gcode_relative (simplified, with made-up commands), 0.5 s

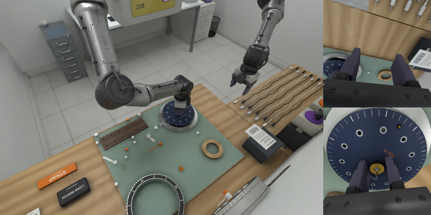R 325 -7 61, 1 0 -100, -75 66 0, 33. L 451 248 191, 0 1 -100, 100 9 0, 60. Base. Camera 736 -409 756, -52 37 -77, 56 83 2

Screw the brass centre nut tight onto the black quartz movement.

T1 G91 G1 X0.3 Y-0.6 Z0.7 A0.0 B-0.1 C2.5 S0.0
